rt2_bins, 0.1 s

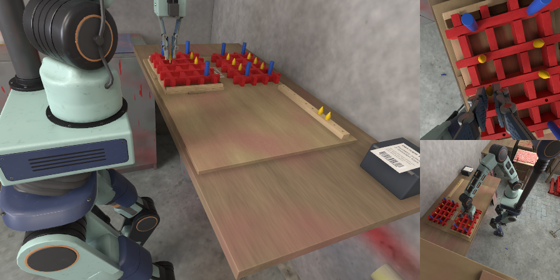R 301 404 959, 1 -1 -100, 100 0 1, 13. Base. Camera 64 -506 1273, 35 73 -59, 93 -36 10

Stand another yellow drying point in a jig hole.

0 129 127 126 125 128 128 255 128 128 128
